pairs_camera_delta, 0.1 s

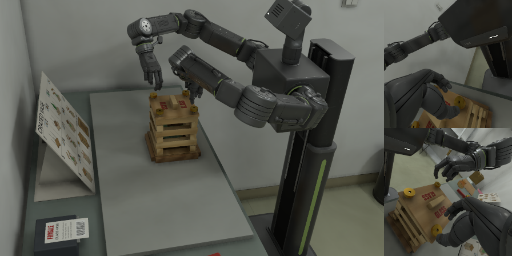R -136 -157 1546, -4 85 52, 48 48 -74, 38, tips 13 14 105, 20 65 105, 6 65 105, -9 34 56, -18 33 50. L 12 -104 1475, -4 84 53, -36 49 -80, 38, tips 13 -14 104, 20 -64 106, 5 -65 105, -9 -34 55, -18 -33 50. Base. Camera 1788, 5 -85 -53

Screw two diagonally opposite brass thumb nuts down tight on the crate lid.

R: position x=-1 y=+5 z=+3 rotation rx=+0.2 ry=-0.3 rz=+0.0 grip=+1 thumb thumb_x=+0 thumb_y=+0 thumb_z=+0 index index_x=+0 index_y=+1 index_z=+0 middle middle_x=+0 middle_y=+0 middle_z=+0 ring ring_x=+0 ring_y=+0 ring_z=+0 little little_x=+0 little_y=+0 little_z=+0 | L: position x=-1 y=+5 z=+3 rotation rx=-0.2 ry=-0.1 rz=+0.1 grip=+1 thumb thumb_x=+0 thumb_y=+0 thumb_z=+0 index index_x=+0 index_y=+0 index_z=+0 middle middle_x=+0 middle_y=+0 middle_z=+0 ring ring_x=+0 ring_y=+0 ring_z=+0 little little_x=+0 little_y=+0 little_z=+0 | base forward=+0 left=+0 turn_left=+0.0
